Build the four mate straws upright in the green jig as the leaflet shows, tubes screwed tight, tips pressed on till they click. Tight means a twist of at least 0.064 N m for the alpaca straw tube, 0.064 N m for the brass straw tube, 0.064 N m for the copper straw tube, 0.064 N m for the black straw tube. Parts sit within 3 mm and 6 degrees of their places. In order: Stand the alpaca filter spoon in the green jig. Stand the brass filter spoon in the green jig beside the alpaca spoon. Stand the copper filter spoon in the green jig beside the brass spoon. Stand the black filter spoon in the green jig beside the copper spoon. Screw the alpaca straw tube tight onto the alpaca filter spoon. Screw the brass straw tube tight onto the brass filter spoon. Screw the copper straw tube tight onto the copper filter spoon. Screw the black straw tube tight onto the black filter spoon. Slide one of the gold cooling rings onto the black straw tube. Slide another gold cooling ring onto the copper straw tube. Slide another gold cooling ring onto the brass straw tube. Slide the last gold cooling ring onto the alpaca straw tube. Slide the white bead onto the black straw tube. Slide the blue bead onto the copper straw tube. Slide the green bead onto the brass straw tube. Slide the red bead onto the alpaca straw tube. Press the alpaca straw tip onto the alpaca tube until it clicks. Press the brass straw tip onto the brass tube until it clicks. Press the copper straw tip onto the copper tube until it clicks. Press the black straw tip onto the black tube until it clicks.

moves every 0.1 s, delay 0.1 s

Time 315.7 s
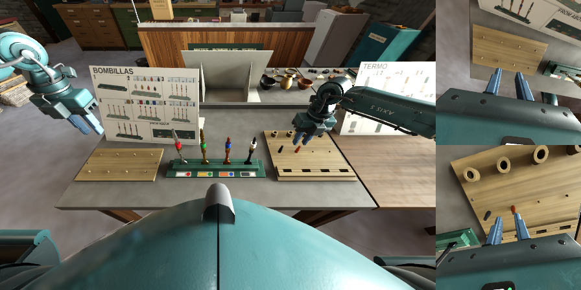C549 R579607342500600499600500500025e621543281 L406578330500600500600500501030e371529265 E500550

R505502501
hold
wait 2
R500506500
R500513500
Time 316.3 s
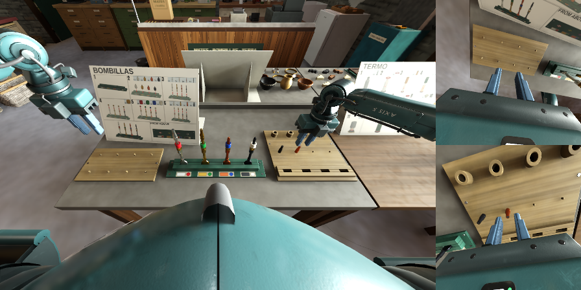C549 R583609343500600499600500499025e622544279 L406578330500600500600500501030e371529265 E500550

R500520500
R500522500
R500520500
R500516500
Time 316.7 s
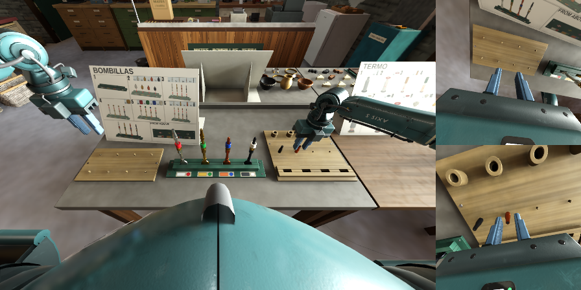C549 R583616343500600499600500500025e621546280 L406578330500600500600500501030e371529265 E500550

R500509500
hold
hold
R500500500
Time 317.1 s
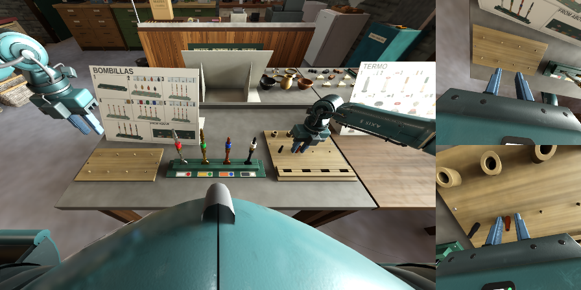C549 R583620342500600500600500500025e621548280 L406578330500600500600500501030e371529265 E500550

R501500500500500500474
hold
R500500500
hold
hold
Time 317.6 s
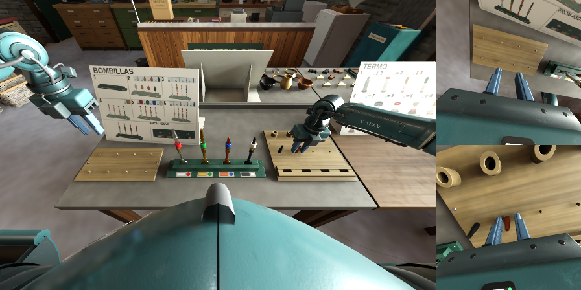C549 R583620342500600500600500499025e621548280 L406578330500600500600500501030e371529265 E500550

hold
hold
hold
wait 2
R500486500
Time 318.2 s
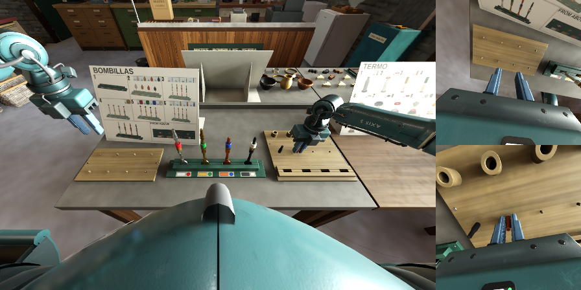C549 R583620342500600500600500500012e621548280 L406578330500600500600500501030e371529265 E500550

R497471499
R488457497
R477453494
R467455492
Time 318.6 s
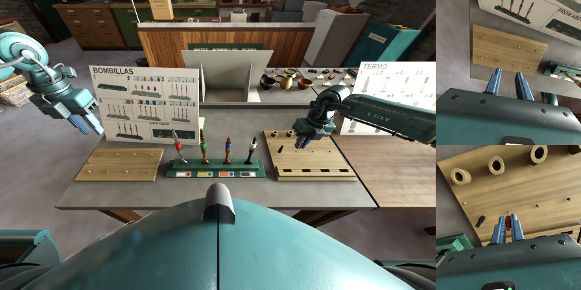C549 R581610342500600500600500499012e622545280 L406578330500600500600500501030e371529265 E500550

R460460491e491485514
R455465489
R453468489
R451472488
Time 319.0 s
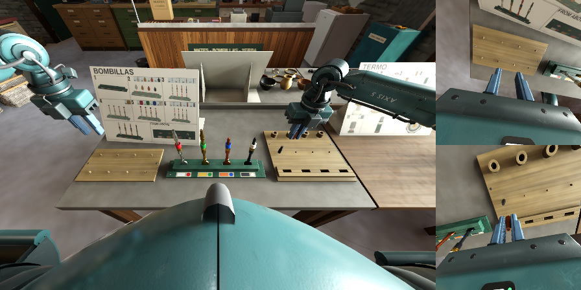C549 R568595339500600500600500499012e618539285 L406578330500600500600500501030e371529265 E500550

R449474488
R448477488
R447479488e470487525
R447481488
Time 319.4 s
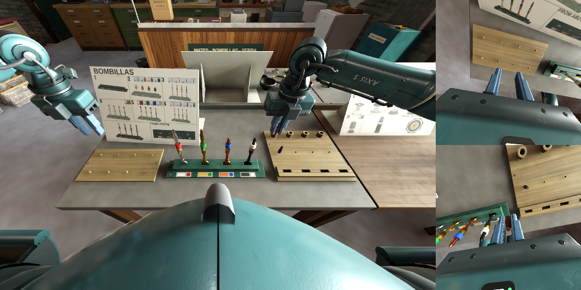C549 R545582334500600500600500499012e609536296 L406579330500600500600500501030e371529265 E500550

R446483488
R446486487
R448489487
R458495491
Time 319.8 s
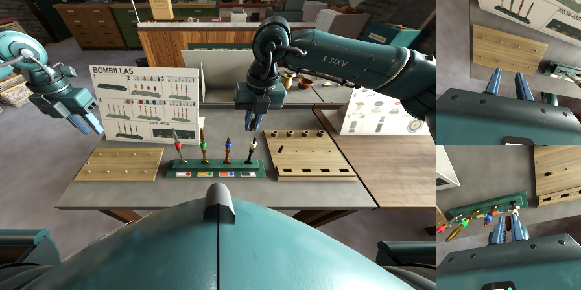C549 R525575329500600499600500499012e593530306 L406577330500600500600500501030e371529265 E500550

R470500493
R485502496
hold
hold
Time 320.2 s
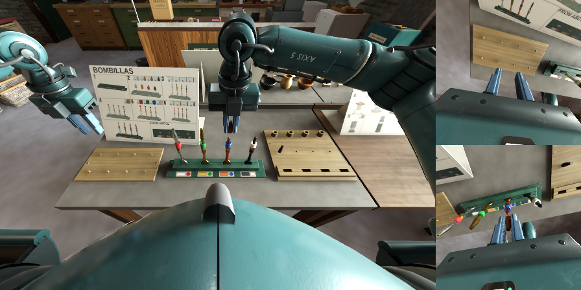C549 R509573326500600499600500499012e582529310 L406578330500600500600500501030e371529265 E500550

hold
hold
R500502500
R500504500
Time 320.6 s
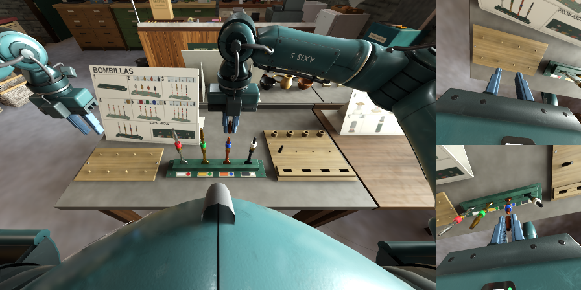C549 R509573326500600499600500499012e582529310 L406578330500600500600500501030e371529265 E500550

R500506500
R500507501
R500508501
R500508500
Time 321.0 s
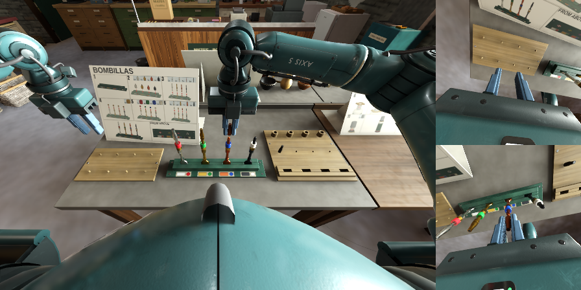C549 R509576326500600499600500499012e582530310 L406578330500600500600500501030e371529265 E500550

R500508500
R500508500
R500509500
R500509500
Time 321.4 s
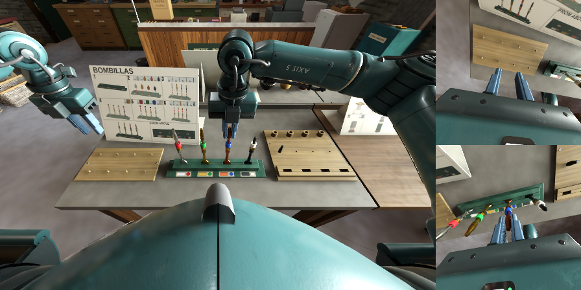C549 R509579326500600499600500500012e582532310 L406578330500600500600500501030e371529265 E500550

R500511500
R500512500
hold
R501508500
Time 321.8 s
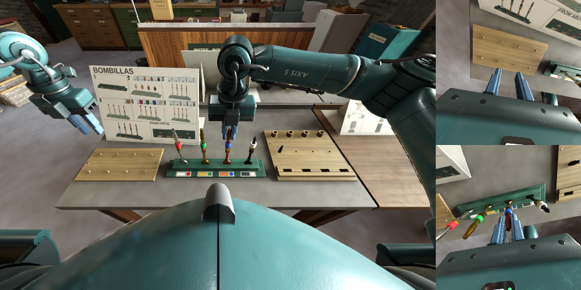C549 R509581326500600500600500499012e582533311 L406578330500600500600500501030e371529265 E500550

R501508500
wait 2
R501504499
R501501499
hold
R500501500
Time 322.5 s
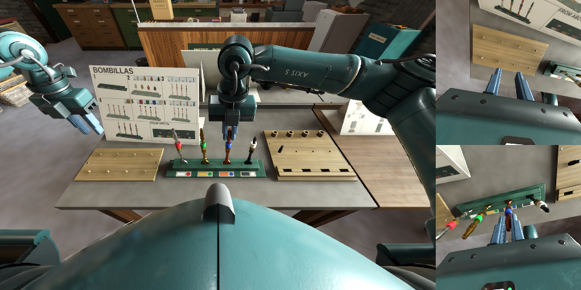C549 R509581326500600500600500500012e582533310 L406578330500600500600500501030e371529265 E500550

hold
hold
R500501500499500500514
hold
hold
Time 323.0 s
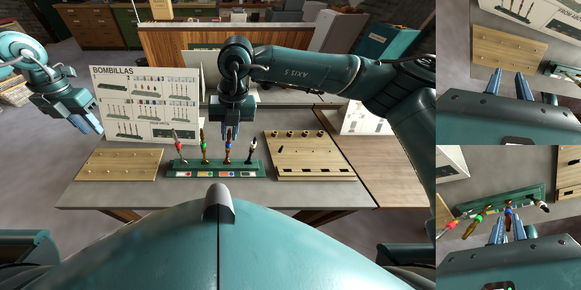C549 R509581326500600499600500499022e582533310 L406577330500600500600500501030e371529265 E500550

hold
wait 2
R500487500
R500474500
R500464500
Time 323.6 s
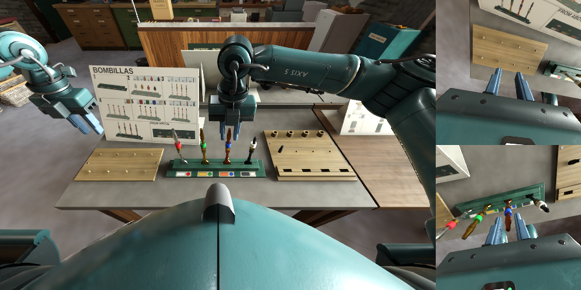C549 R509579326500600499600500499026e582532310 L406578330500600500600500501030e371529265 E500550

R501465500
R507475502
R514490504
R526507508
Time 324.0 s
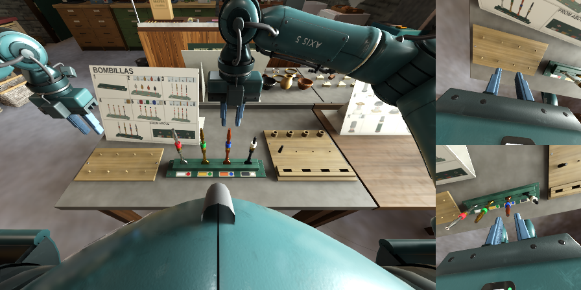C549 R510566326500600499600500499026e582526310 L406578330500600500600500501030e371529265 E500550

R535519511e530509489
R540527513
R541530513
R541533513
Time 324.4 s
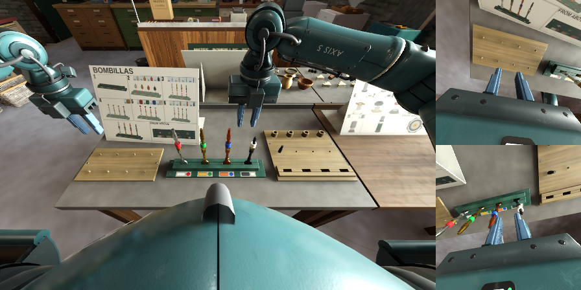C549 R523572330500600499600500500026e593529306 L406578330500600500600500501030e371529265 E500550

R541533513
R541534513
R540534513
R540535512
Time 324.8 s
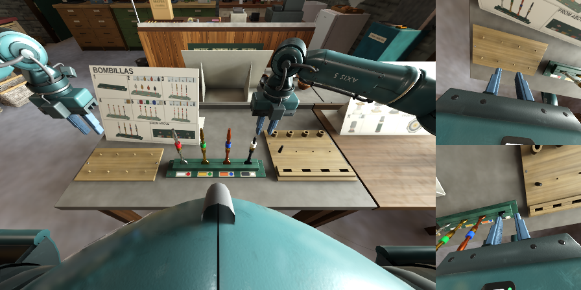C549 R540586335500600499600500500026e605536298 L406578330500600500600500501030e371529265 E500550

R539534512
R538534512
R536532511
R529526509501500500500
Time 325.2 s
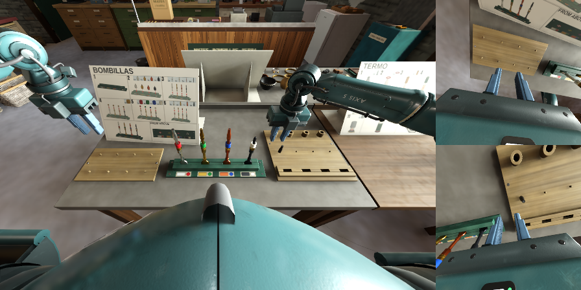C549 R556600340500600499600500500026e613542291 L406578330500600500600500501030e371529265 E500550

R521519507
R511510504
hold
hold
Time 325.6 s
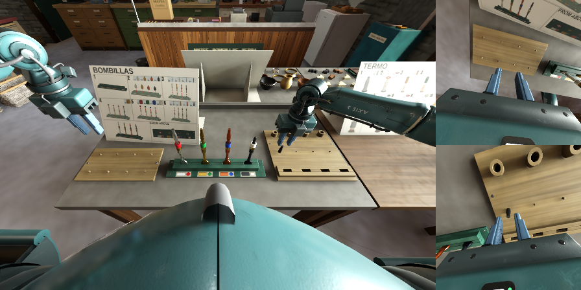C549 R566609343500600499600500500026e616545288 L406578330500600500600500501030e371529265 E500550

hold
hold
R499506499
R499513499
R500520499
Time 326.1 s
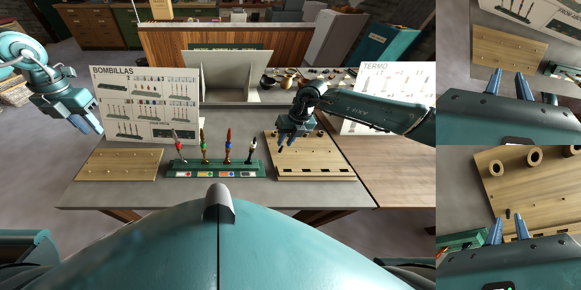C549 R566610343500600499600500500026e616545288 L406578330500600500600500501030e371529265 E500550

R500522500
R500520501
R500517501
R500509500
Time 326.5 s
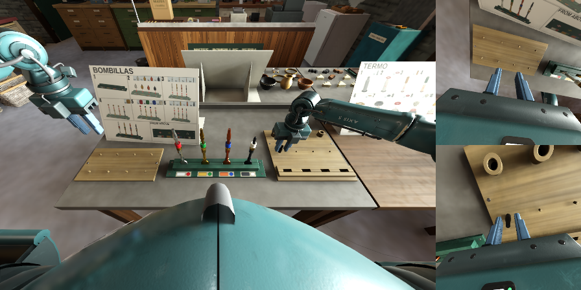C549 R566618343500600499600500500026e615549288 L406578330500600500600500501030e371529265 E500550

hold
R500500500
hold
R500500500500500500474
hold
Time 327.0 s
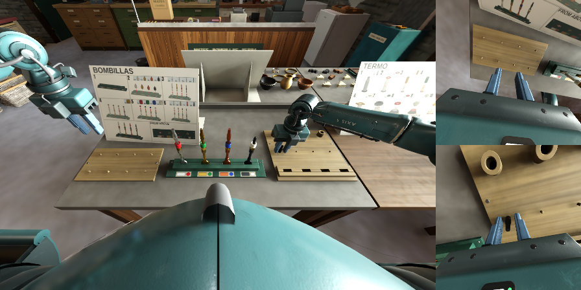C549 R566620343500600499600500500026e615550288 L406578330500600500600500501030e371529265 E500550

hold
hold
hold
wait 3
R500488500e501491501
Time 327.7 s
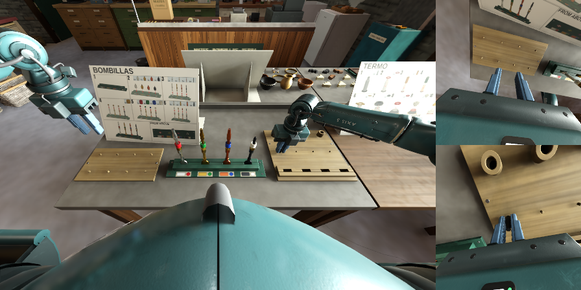C549 R566620343500600499600500500012e615550288 L406578330500600500600500501030e371529265 E500550

R498474499
R492461497
R486457493
R479456489
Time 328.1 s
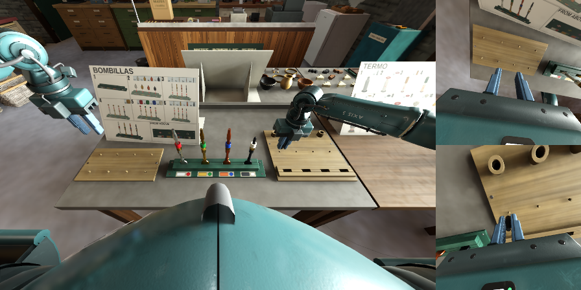C549 R564611342500600500600500500012e615545288 L406578330500600500600500501030e371529265 E500550

R473458487
R469461485
R466463484
R464467482
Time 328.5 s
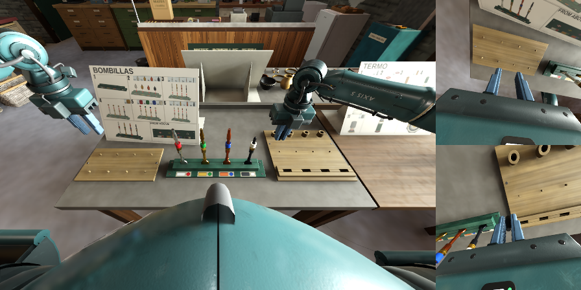C549 R554593337500600500600500500012e613539291 L406578330500600500600500501030e371529265 E500550

R463469482
R462471482
R464474483
R471480486
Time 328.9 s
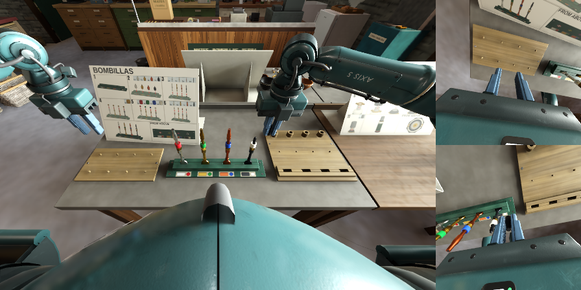C549 R538580330500600500600500500012e606534298 L406578330500600500600500501030e371529265 E500550

R479486490
R489493495e493492504
R496498498
hold
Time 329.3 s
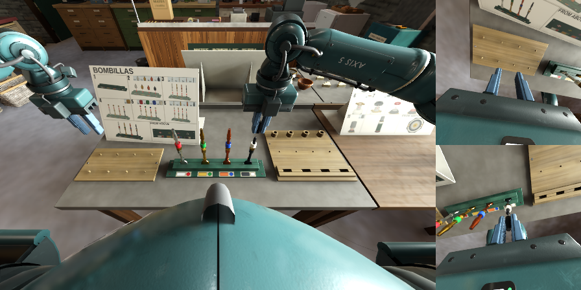C549 R529573326500600500600500500012e599530302 L406578330500600500600500501030e371529265 E500550

hold
hold
R500502500
R499504499
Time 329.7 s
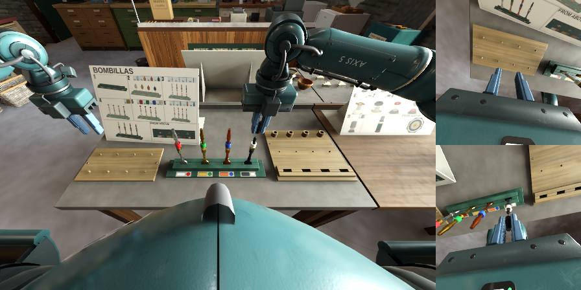C549 R529573326500600499600500500012e599530302 L406578330500600500600500501030e371529265 E500550

R499506499
R500507500
R500508500
R500509500
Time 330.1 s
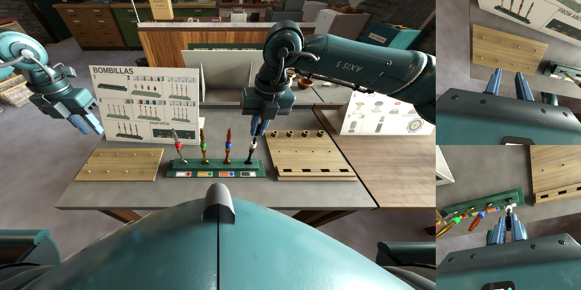C549 R529576325500600499600500500012e600531302 L406578330500600500600500501030e371529265 E500550

R500509500
R500508500
R500508500
R500509500
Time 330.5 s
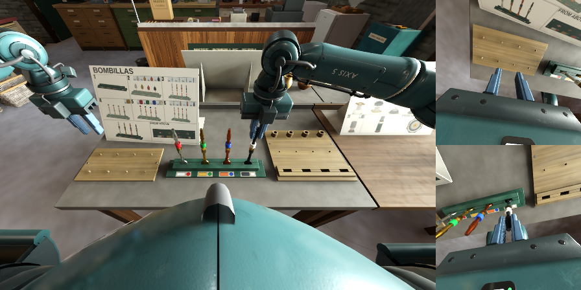C549 R529579325500600500600500500012e600532302 L406578330500600500600500501030e371529265 E500550

R501511500
R501512500
R501511500
hold
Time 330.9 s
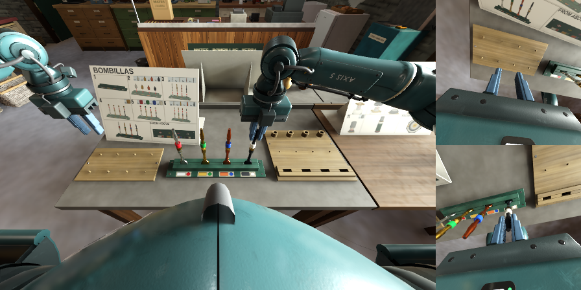C549 R529581326500600500600500500012e600534302 L406578330500600500600500501030e371529265 E500550

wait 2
R500504499
R500501499
R500501500
hold
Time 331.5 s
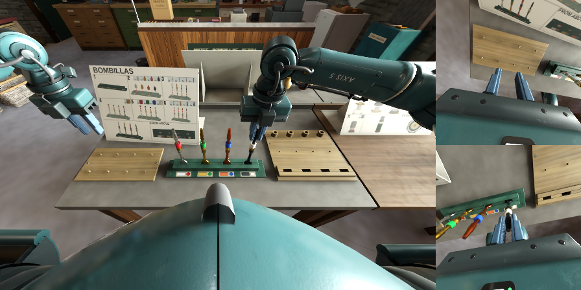C549 R529581325500600500600500500012e600534302 L406578330500600500600500501030e371529265 E500550

hold
hold
R500501500500500500514
hold
hold
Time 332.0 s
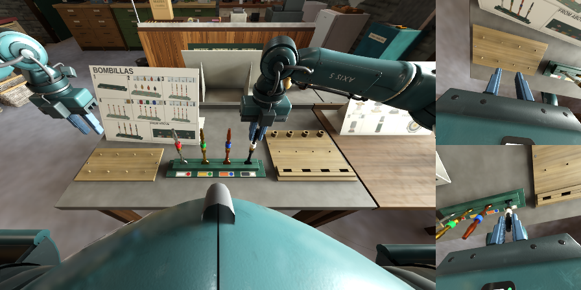C549 R529581325500600500600500500019e600534302 L406578330500600500600500501030e371529265 E500550

hold
hold
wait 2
R500488500
R501475499
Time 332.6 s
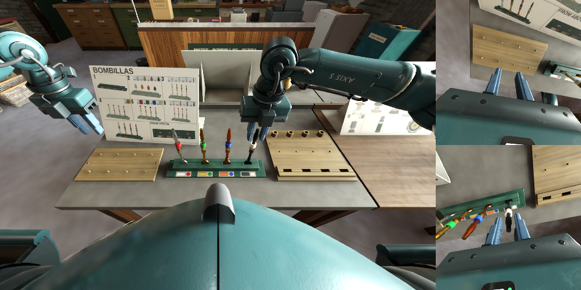C549 R529581325500600500600500500026e600534302 L406578330500600500600500501030e371529265 E500550

R503463499
R508459498
R520463496e512476488
R532470493e524476478
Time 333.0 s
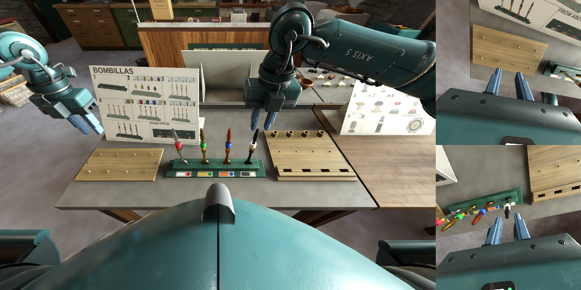C549 R530568325500600500600500500026e600528301 L406578330500600500600500501030e371529265 E500550

R543481490e533488471
R548491489e534501469
R550500490e534507466
R549505490499499499500
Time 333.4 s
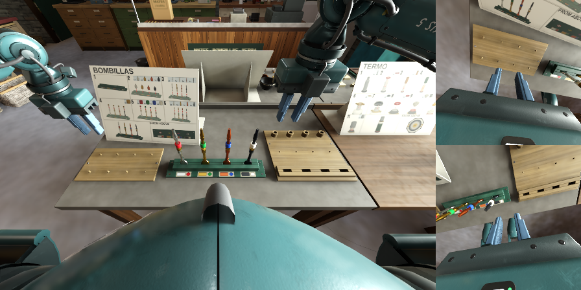C549 R544559322500600500600500500026e612523290 L406578330500600500600500501030e371529265 E500550

R547509490
R543512491
R533515493500500500500
R521514495
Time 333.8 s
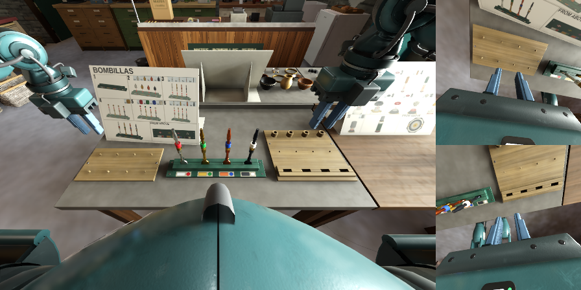C549 R566562317500600499600500501026e624527275 L406578330500600500600500501030e371529265 E500550

R510509498
hold
hold
hold
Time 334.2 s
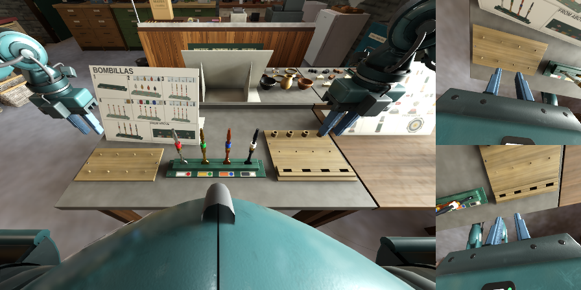C549 R572566316500600499600500501026e628530270 L406578330500600500600500501030e371529265 E500550

hold
hold
hold
hold
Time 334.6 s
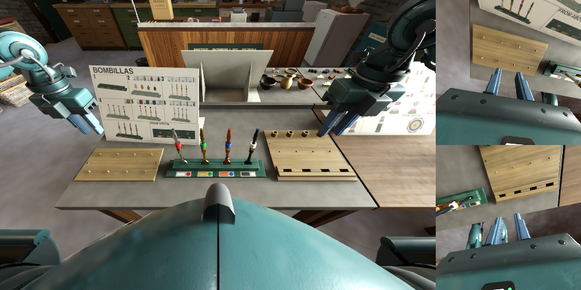C549 R572566316500600499600500500026e628530270 L406578330500600500600500501030e371529265 E500550

hold
hold
hold
hold
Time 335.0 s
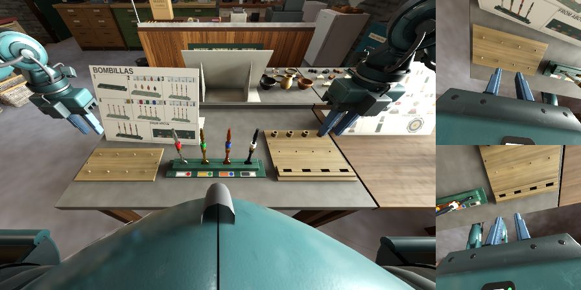C549 R572566316500600499600500500026e628530270 L406578330500600500600500501030e371529265 E500550

done
